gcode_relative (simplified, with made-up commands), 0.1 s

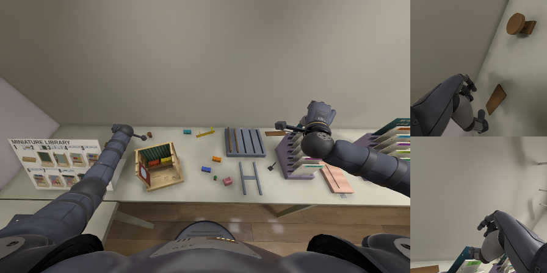R 527 -398 351, 61 -36 -71, 61 -36 71, 28, tips 15 17 124, 15 77 125, 7 43 75, -10 40 66, -21 39 59. L 629 526 63, -13 67 -73, -98 -19 0, 29, tips 16 -16 107, 16 -78 108, 6 -44 74, -10 -40 66, -21 -39 60. Base. Head 0 52. Camera 125 1 723, 62 0 -79, 0 -100 0

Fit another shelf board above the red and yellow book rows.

T1 G91 G1 X0.0 Y0.0 Z0.0 A0.0 B0.0 C0.0 S28.4
T2 G91 G1 X0.9 Y2.4 Z-3.7 A-0.5 B0.1 C-0.5 S29.5
